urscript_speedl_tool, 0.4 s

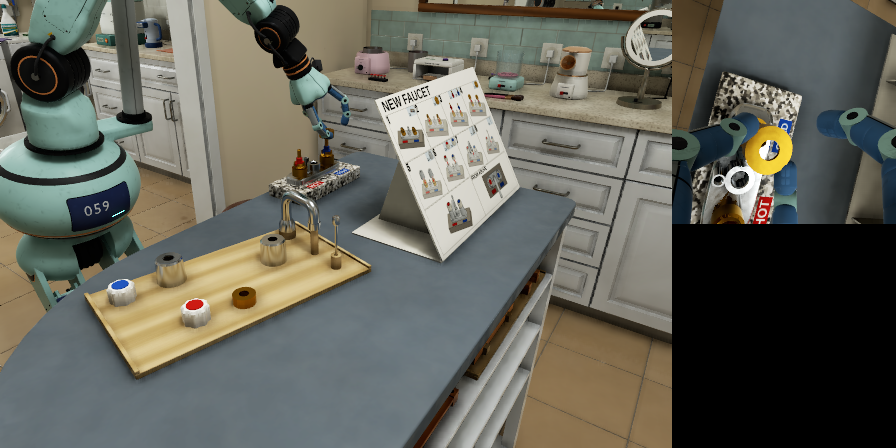R -13 320 1146, 43 87 23, 66 -13 -74, 42, tips 0 -29 149, 30 17 147, -20 13 147. Camera 1292, 0 45 89, 100 0 0

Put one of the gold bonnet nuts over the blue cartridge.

speedl(in_tool([-0.031, -0.011, 0.060, 0.05, 0.02, 0.03]), a=5)
rq_move(205)
set_thumb([0.000, 0.000, 0.000])
set_index([0.000, 0.000, 0.000])
set_middle([0.000, 0.000, 0.000])
